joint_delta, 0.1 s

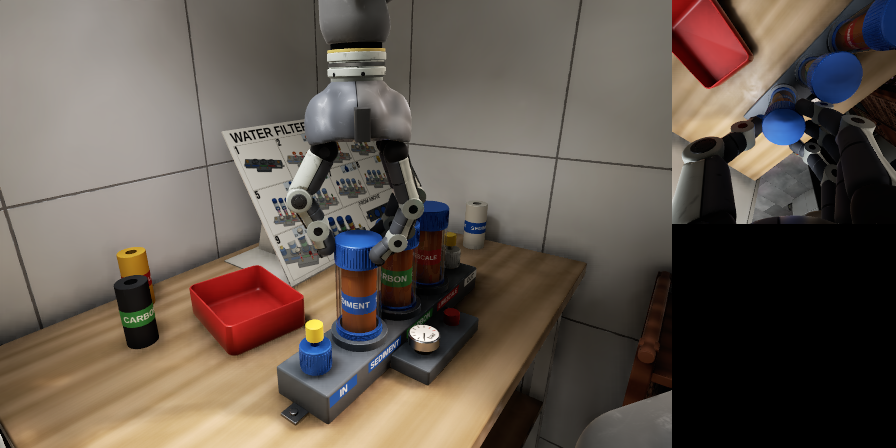R joints -18 11 2 119 -16 59 111, 473 146 897, 0 -1 -100, -28 -96 1, 52, tips 0 -39 176, 30 23 178, 0 36 178, -30 19 178. Torso joints 639. Camera 41 310 1081, 90 -28 -34, -31 -95 -3

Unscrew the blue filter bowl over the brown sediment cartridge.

R527499528500496497259484t500531489i500481493m500482495r500484494
